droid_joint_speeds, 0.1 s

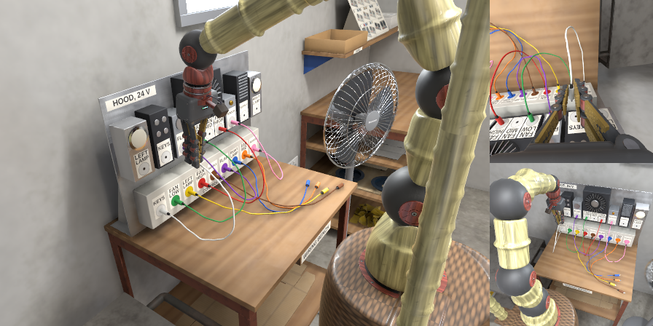R joints -11 -6 24 100 -3 52 17, 546 87 256, 18 -1 -98, 9 100 1, 11. Torso joints 171. Camera -63 692 679, 53 -71 -47, -81 -58 -4

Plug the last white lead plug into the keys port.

[0.08, 0.33, -0.01, -0.29, 0.09, -0.03, -0.31, 1.00, 0.000]
